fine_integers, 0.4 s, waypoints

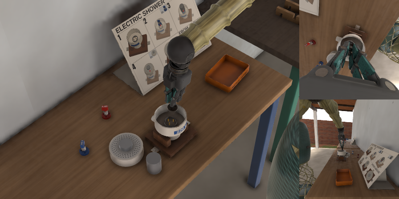R 594 72 196, 11 5 -99, -99 -4 -11, 11. Camera -162 826 1388, 51 -43 -75, -69 -72 -5
59421,7225,19599,-21880,20950,-600,1129

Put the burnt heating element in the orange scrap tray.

61841,-7118,20308,-20888,17719,-3696,47
